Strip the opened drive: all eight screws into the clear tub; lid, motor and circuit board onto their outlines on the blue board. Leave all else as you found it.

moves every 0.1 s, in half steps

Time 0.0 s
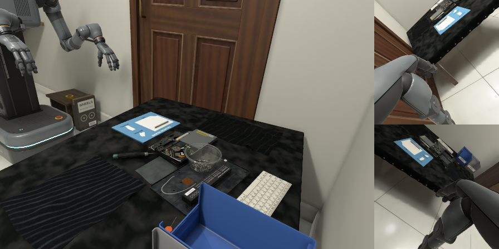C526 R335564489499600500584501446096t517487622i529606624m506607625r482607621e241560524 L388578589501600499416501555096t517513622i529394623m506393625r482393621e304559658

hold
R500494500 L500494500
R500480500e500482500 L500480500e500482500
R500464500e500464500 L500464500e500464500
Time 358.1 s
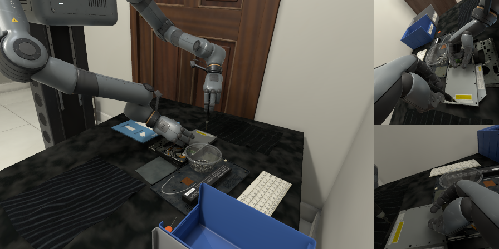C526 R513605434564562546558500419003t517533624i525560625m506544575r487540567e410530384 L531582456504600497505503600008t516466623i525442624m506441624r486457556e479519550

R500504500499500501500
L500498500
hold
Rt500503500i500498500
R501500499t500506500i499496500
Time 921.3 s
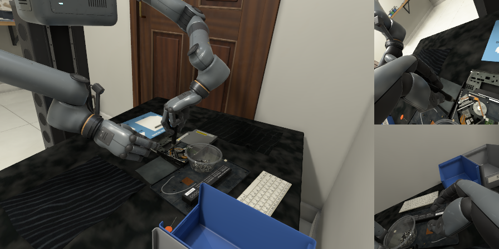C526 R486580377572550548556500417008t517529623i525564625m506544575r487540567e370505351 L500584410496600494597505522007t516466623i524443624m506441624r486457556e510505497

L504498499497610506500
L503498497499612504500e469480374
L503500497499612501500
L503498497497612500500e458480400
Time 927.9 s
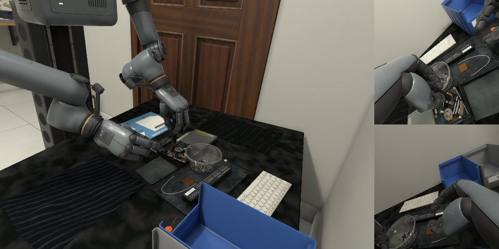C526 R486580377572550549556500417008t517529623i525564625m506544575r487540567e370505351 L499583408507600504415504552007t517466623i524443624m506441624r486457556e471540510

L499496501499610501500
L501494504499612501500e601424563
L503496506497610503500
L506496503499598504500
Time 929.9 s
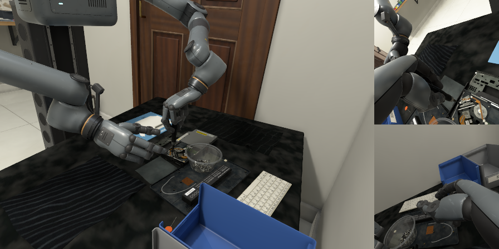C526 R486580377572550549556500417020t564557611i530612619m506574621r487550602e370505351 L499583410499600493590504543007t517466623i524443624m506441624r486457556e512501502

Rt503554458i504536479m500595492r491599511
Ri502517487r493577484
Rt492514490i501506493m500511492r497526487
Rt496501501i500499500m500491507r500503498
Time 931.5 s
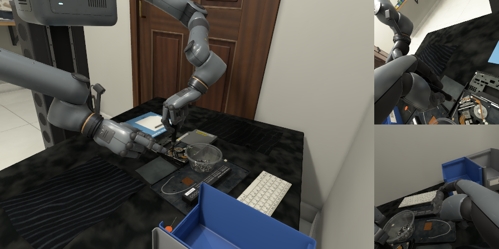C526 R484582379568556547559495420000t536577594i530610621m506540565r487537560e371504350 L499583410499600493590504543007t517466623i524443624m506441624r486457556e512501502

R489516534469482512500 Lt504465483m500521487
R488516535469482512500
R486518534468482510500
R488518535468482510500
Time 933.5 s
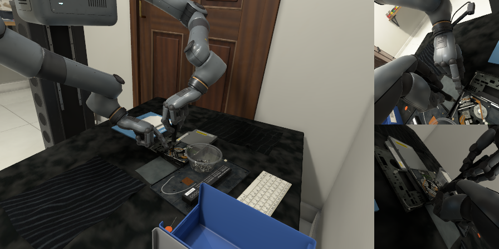C526 R478607412525596484596474493000t535577594i530610621m506540565r487537560e405512360 L499583410499600493590504543007t516466623i524443624m506441624r486457556e512501502

R525524500500500500500
R511514500
hold
hold
hold
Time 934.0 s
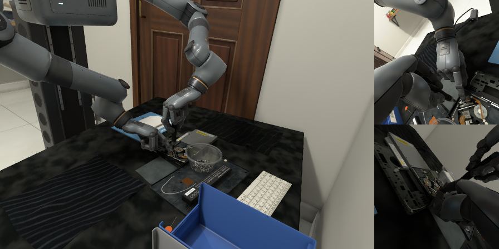C526 R481611412525596484596474493000t535577594i530610621m506540565r487537560e407515362 L499583410499600493590504543007t516466623i524443624m506441624r486457556e512501502

R497502500
R497504500
R497506500
R497506500
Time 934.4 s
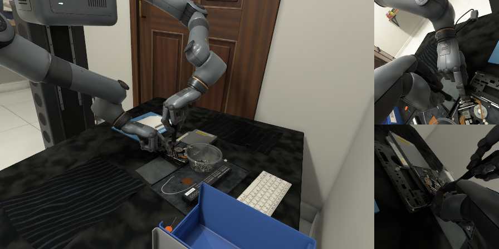C526 R481612412524596484596474493000t535577594i530610621m506540565r487537560e406515363 L499583410499600493590504543007t516466623i524443624m506441624r486457556e512501502

R500504500
hold
R500500500
hold
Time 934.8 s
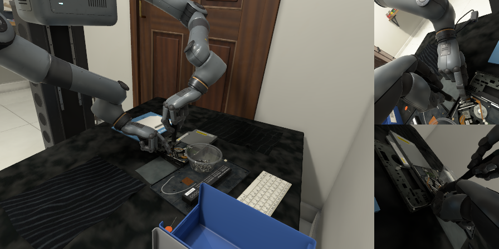C526 R481612412525596484596474493000t535577594i530610621m506540565r487537560e406515363 L499583410499600493590504543007t516466623i524443624m506441624r486457556e512501502

hold
hold
hold
hold
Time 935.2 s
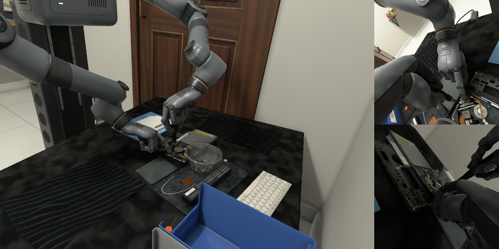C526 R481612412525596484596474493000t535577594i530610621m506540565r487537560e406515363 L499583410499600493590504543007t516466623i524443624m506441624r486457556e512501502

R500502500
hold
hold
hold
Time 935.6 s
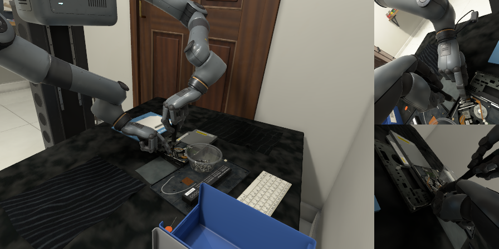C526 R481612412525596484596474493000t535577594i530610621m506540565r487537560e406516363 L499583410499600493590504543007t516466623i524443624m506441624r486457556e512501502

hold
hold
R500502500
Ri500500499
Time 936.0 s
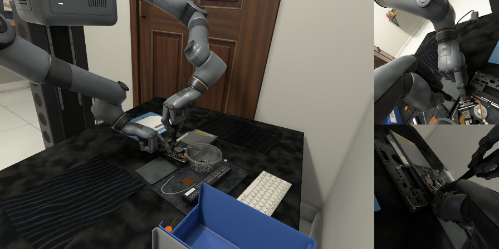C526 R481613412525596484596474493000t535577594i530610621m506540565r487537560e406516363 L499583410499600493590504543007t516466623i524443624m506441624r486457556e512501502

hold
hold
Ri500498501
Ri500498501
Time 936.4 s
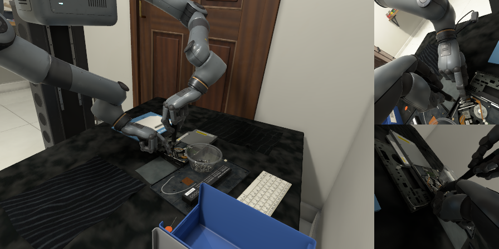C526 R481613412525596484596474493000t535577594i530611620m506540565r487537560e406516363 L499583410499600493590504543007t516466623i524443624m506441624r486457556e512501502

hold
R500502500
hold
R500502500
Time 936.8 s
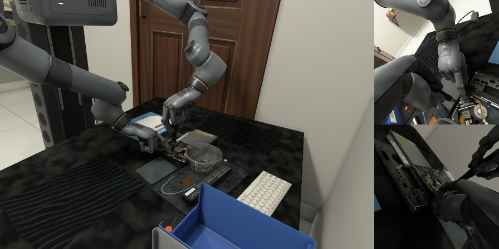C526 R481613412525596484596474493000t535577594i530610620m506540565r487537560e406516363 L499583410499600493590504543007t516466623i524443624m506441624r486457556e512501502

Ri500498501
hold
hold
R500502500 L500500500500546503500
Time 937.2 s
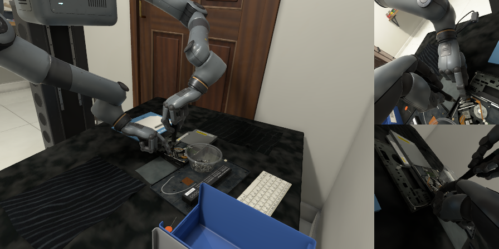C526 R481613412525595484596474493000t535577594i530610620m506540565r487537560e406516363 L499583410499600493592504540007t516466623i524443624m506441624r486457556e512501502

Ri500499501 L501500499497590506500
L504502493497608509500e475500372
L508506494501610507500e461492363
L508502494500610506500e448492370
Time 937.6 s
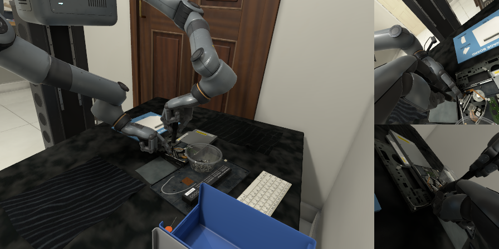C526 R481613412525596484596474493000t535577594i530611621m506540565r487537560e406516363 L501584409489599497592509462007t516466623i524443624m506441624r486457556e506501478

L504502496497610503500e445492393
L500504497496610499500
R500502500 L499504499494606497500
Ri500499500 L497506500496578496500
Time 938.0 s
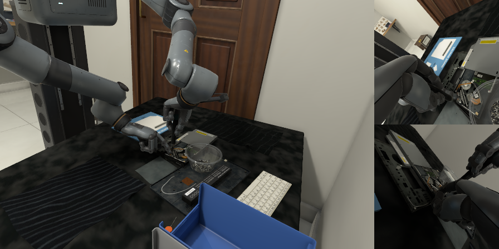C526 R481613412525595484596473493000t535577594i530611621m506540565r487537560e406516363 L501584409489599502539507408007t516466623i524443624m506441624r486457556e497500461

L497506500497546494500
Ri500498500 L499506501499522496500
Ri500497501 L500504500
L500504500
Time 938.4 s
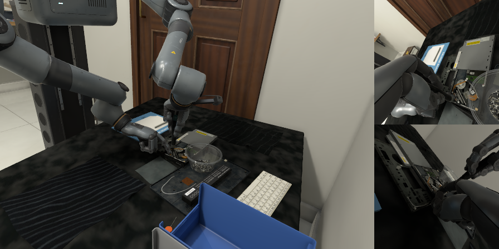C526 R481613412525596484596474493000t535577594i530611620m506540565r487537560e406516363 L501586409492600503525505403007t516466623i524443624m506441624r486457556e497500461

hold
hold
hold
hold
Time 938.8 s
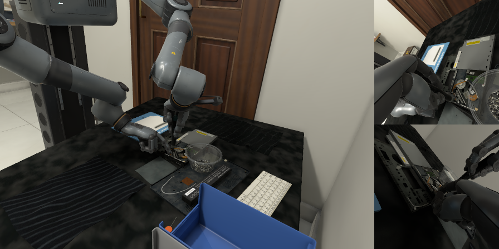C526 R481613412525596484596474493000t535577594i530610620m506540565r487537560e406516363 L501586409492600503525505403007t516466623i524443624m506441624r486457556e496500461

Ri500497501
hold
hold
hold
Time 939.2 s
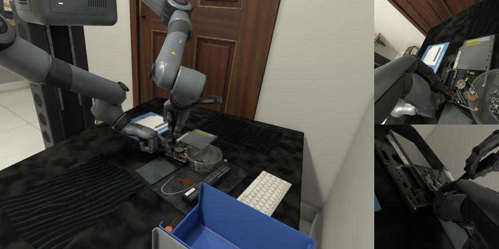C526 R481613412525596484596474493000t535577594i530610620m506540565r487537560e406516363 L501586409492600503525505403007t516466623i524443624m506441624r486457556e496500461

L500496500e504492499
L501494501
L501498501
Ri500498501 L500504500
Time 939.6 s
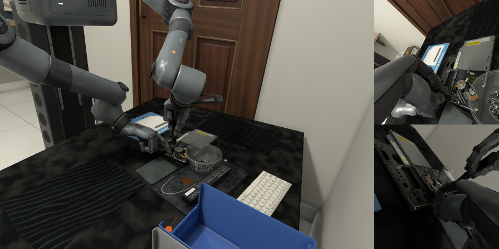C526 R481613412525596484596474493000t535577594i530610620m506540565r487537560e406516363 L501585409492600503526505403007t516466623i524443624m506441624r486457556e497499461

hold
hold
Ri500498501
hold
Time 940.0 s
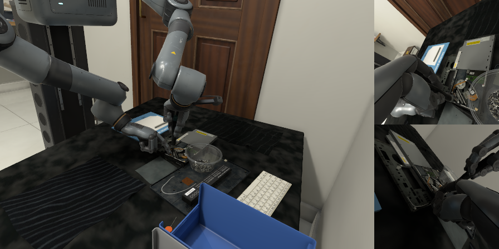C526 R481613412525595484596474493000t535577594i529610621m506540565r487537560e406516363 L501586409492600503525505403007t516466623i524443624m506441624r486457556e497500460

hold
hold
hold
hold
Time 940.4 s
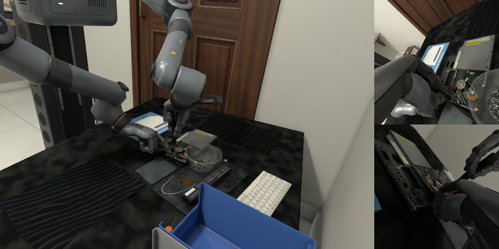C526 R481613412525595484596473493000t535577594i529610621m506540565r487537560e406516363 L501586409492600503525505403007t516466623i524443624m506441624r486457556e497500460

hold
L503496500
L503494500
L501498501
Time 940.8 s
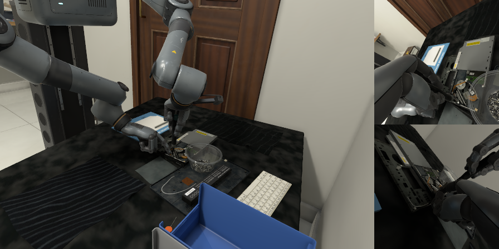C526 R481613412525595484596473493000t535577594i529610621m506540565r487537560e406516363 L501585409492600503525505403007t516466623i524443624m506441624r486457556e497499460

L500504500
Ri500499500
L500502500
hold
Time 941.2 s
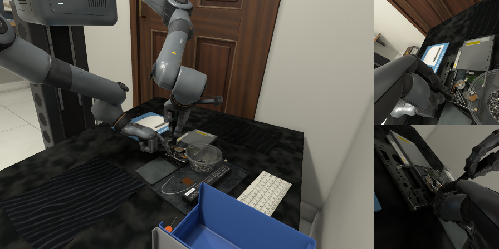C526 R481613412525596484596474493000t535577594i530610620m506540565r487537560e406516363 L501586409492600503525505403007t516466623i524443624m506441624r486457556e497500460

hold
hold
hold
hold
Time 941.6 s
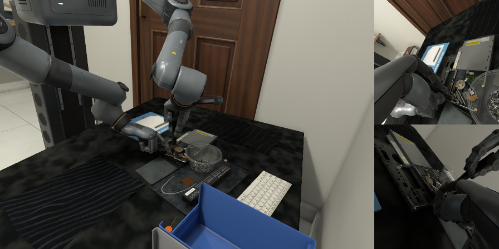C526 R481613412525596484596474493000t535577594i530610620m506540565r487537560e406516363 L501586409492600503525505403007t516466623i524443624m506441624r486457556e497500460

hold
hold
L499502501500482500500
L499504501500460500500
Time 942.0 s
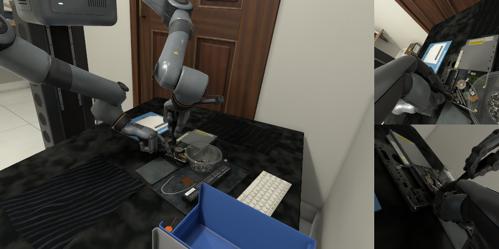C526 R481613412525596484596474493000t535577594i530610620m506540565r487537560e406516363 L501586409492600502535505406007t516466623i524443624m506441624r486457556e497500461

L499502504500440500500
L499500504500428500500
L499500504500422500500e530504546
L500500503500420500500
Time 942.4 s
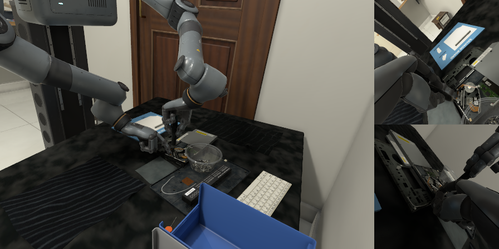C526 R481613412525596484596474493000t535577594i530610620m506540565r487537560e406516363 L501586410492600497578504438007t516466623i524443624m506441624r486457556e501501468

L497500503500422500500
L497500503500422500500
L497500503500420500500e529504582
L497500503500420500500
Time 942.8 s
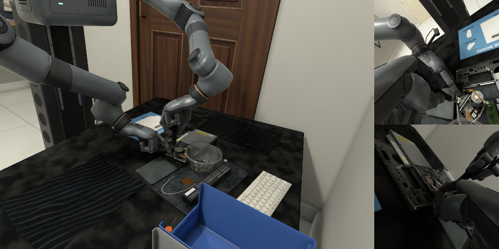C526 R481613412525596484596474493000t535577594i530610620m506540565r487537560e406516363 L500586410496600494600504494007t516466623i524443624m506441624r486457556e508503484

Ri500499501 L496500501500420500500
L494500500499422501500
Ri500498501 L494500500500422500500e508494581
L494500500500424500500
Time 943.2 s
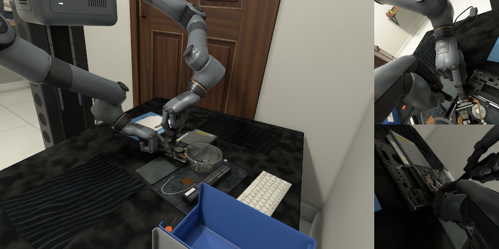C526 R481613412525595484596474493000t535577594i529610621m506540565r487537560e406516363 L499586410500600493586504550007t516466623i524443624m506441624r486457556e511503502

Ri500499500 L496502499499426499500
L497500497499432499500
L497500497499438499500
L499502499499446499500
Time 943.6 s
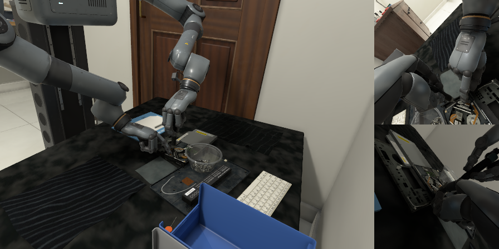C526 R481613412525596484596474493000t535577594i530610621m506540565r487537560e406516363 L498586409504600493552504585007t516466623i524443624m506441624r486457556e511502513

L500500500500448500500
L500500500500444500500
L500502500500436497500
L500502497500428497500
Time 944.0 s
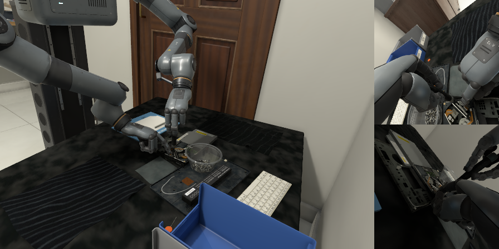C526 R481613412525596484596474493000t535577594i530610620m506540565r487537560e406516363 L498585409506600495517504599007t516466623i524443624m506441624r486457556e503512522

Ri500498501 L500502497500422497500
L500500497500420497500
L500500497501420499500
L500502497501420499500
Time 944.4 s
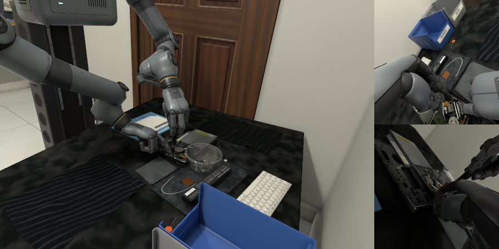C526 R481613412525596484596474493000t535577594i530610621m506540565r487537560e406516363 L499584408507600499452504588007t516466623i524443624m506441624r486457556e484531522

L499502496503420497500
L499500496503422497500
L500494497503434497500
L500488497501456499500
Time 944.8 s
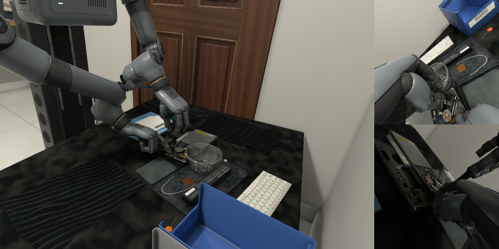C526 R481613412525596484596474493000t535577594i530610621m506540565r487537560e406516363 L499583408507600503415504552007t516466623i524443624m506441624r486457556e470540511

L500490500501512499500
L500496506501570499500e554472559
L500498508500594500500
L501498507500600503500
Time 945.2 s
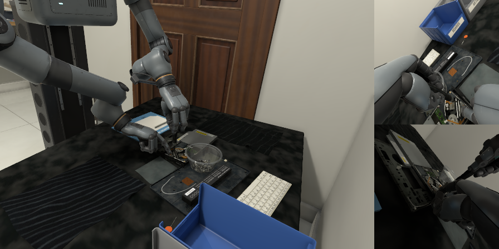C526 R481613412525595484596474493000t535577594i529610621m506540565r487537560e406516363 L499582409509600500449505586007t516466623i524443624m506441624r486457556e478536519

Ri500499500 L504498504500600503500e602416542
L506496503500600503500
L506496503500592503500
L506494500499582501500
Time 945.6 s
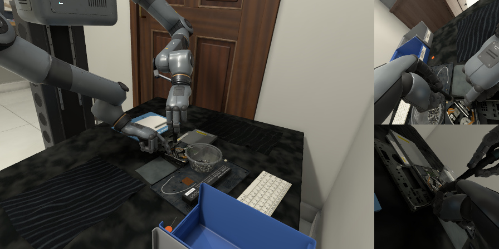C526 R481613412525596484596474493000t535577594i530610620m506540565r487537560e406516363 L499583409507600495517504599007t516466623i524443624m506441624r486457556e499516523

L501494499499578501500
L494494497500576503500
L490494496500578503500
L497498500500584503500
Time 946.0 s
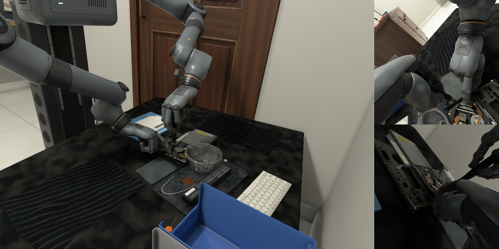C526 R481613412525596484596474493000t535577594i530610620m506540565r487537560e406516363 L498582409503600492568504573007t516466623i524443624m506441624r486457556e512500513

L509500506500588503500
L507498504499566504500
hold
hold
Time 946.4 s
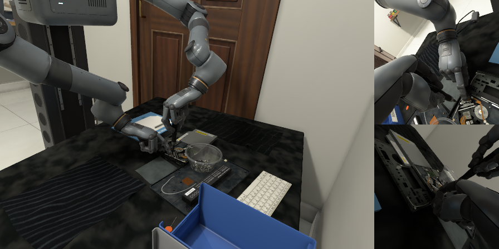C526 R481613412525596484596474493000t535577594i530610620m506540565r487537560e406516363 L499583410499600491590505544007t516466623i524443624m506441624r486457556e512501503

hold
L504502499503546503500
L504502496503592506500
Ri500499501 L506502491501608507500
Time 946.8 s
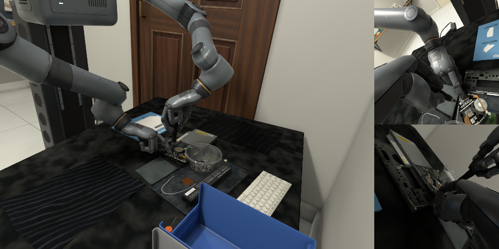C526 R481613412525596484596474493000t535577594i530610620m506540565r487537560e406516363 L500583410493600494600507502007t516466623i524443624m506441624r486457556e510502492

L507504493501610507500
L506504494500610506500e448488368
L504502496497610503500e447486392
L500502497494610500500
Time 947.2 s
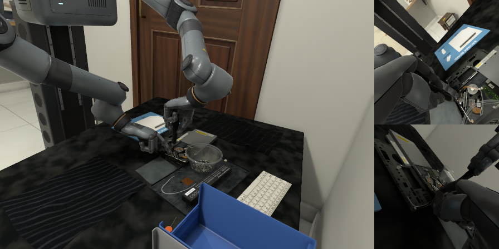C526 R481613412525596484596474493000t535577594i530610621m506540565r487537560e406516363 L501584409488599501569509428007t516466623i524443624m506441624r486457556e500501465

Ri500499500 L497504500494606497500
L497506500497578494500e489488480
L497506500497548494500
Ri500498501 L497506500499522496500
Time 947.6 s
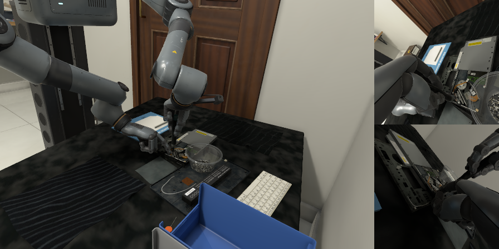C526 R481613412525596484596474493000t535577594i530611620m506540565r487537560e406516363 L501585409492600503526505404007t516466623i524443624m506441624r486457556e497499460

L499504501
L500502500
L500502500
hold
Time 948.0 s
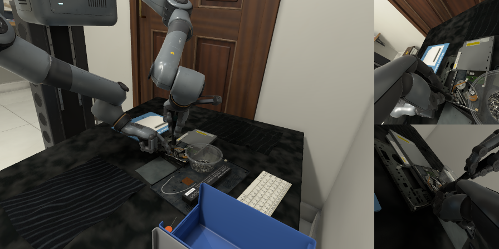C526 R481613412525596484596474493000t535577594i530610621m506540565r487537560e406516363 L501586409493600504525505403007t516466623i524443624m506441624r486457556e497499460

L500500500
hold
Ri500498500
hold
L501496499
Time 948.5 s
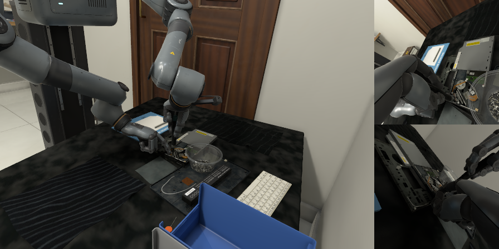C526 R481613412525596484596474493000t535577594i530610620m506540565r487537560e406516363 L501586409493600504526505403007t516466623i524443624m506441624r486457556e497500460

L501494499
Ri500498501 L501498499
L501504499
hold
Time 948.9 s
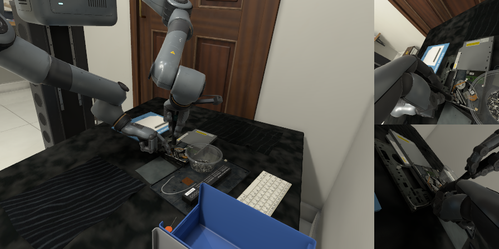C526 R481613412525596484596474493000t535577594i530610620m506540565r487537560e406516363 L501585409493600504526505403007t516466623i524443624m506441624r486457556e496499460

hold
hold
hold
Ri500499501
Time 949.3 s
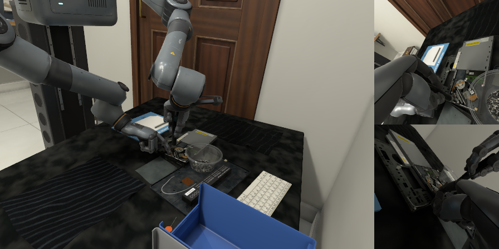C526 R481613412525596484596474493000t535577594i529610621m506540565r487537560e406516363 L501586409493600504525505403007t516466623i524443624m506441624r486457556e496500459

hold
hold
Ri500499500
L501496501
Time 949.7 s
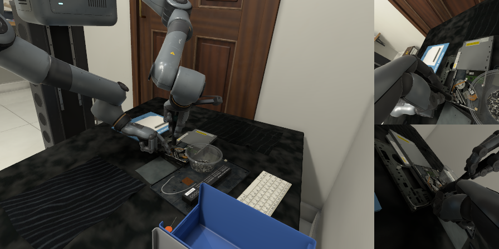C526 R481613412525596484596474493000t535577594i529610621m506540565r487537560e406516363 L501586409493600504526505403007t516466623i524443624m506441624r486457556e496500459

L501494501
L500498500
L497504500
hold
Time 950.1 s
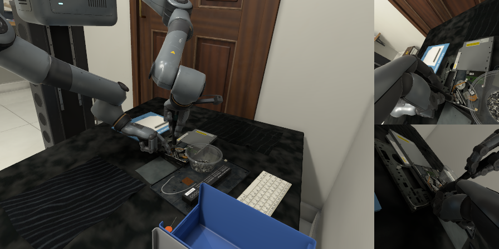C526 R481613412525596484596474493000t535577594i530610621m506540565r487537560e406516363 L501585409493600504526505403007t516466623i524443624m506441624r486457556e497499460

L500502500
hold
Lt505464483i499516493m500521488
hold
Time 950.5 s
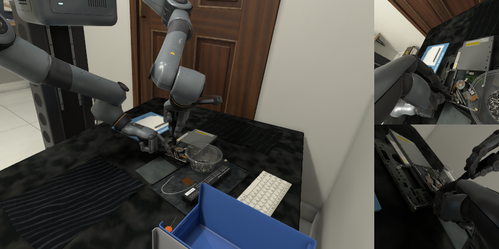C526 R481613412525596484596474493000t535577594i530610621m506540565r487537560e406516363 L501586409493600504526505403007t516466623i524443624m506441624r486457556e496500460

hold
hold
hold
hold
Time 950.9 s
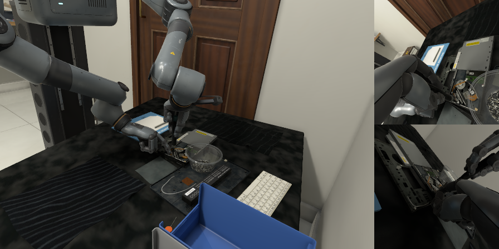C526 R481613412525596484596474493000t535577594i530610621m506540565r487537560e406516363 L501586409493600504526505403007t516466623i524443624m506441624r486457556e496500460

L501496501
L501494501
L500498500499500501500
L499504499
